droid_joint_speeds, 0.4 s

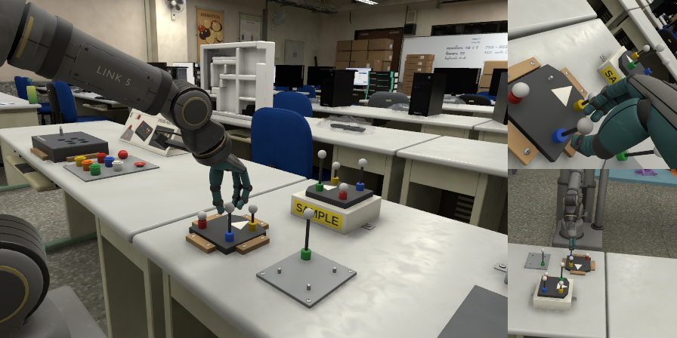R joints 10 -18 8 131 13 31 -16, 414 24 87, -1 0 -100, 99 10 -1, 27, tips 12 20 104, 17 60 106, 4 60 105. Torso joints 327. Base. Camera 34 -434 326, 67 69 -28, 72 -69 2

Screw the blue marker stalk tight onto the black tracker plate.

[-0.38, 0.65, -0.78, -0.64, 0.80, 1.27, -2.52, 0.66, 0.000, 0.000, 0.000, 0.000, 0.000, 0.000, 0.000, 0.000, 0.000, 0.000, 0.000, 0.000, 0.000]
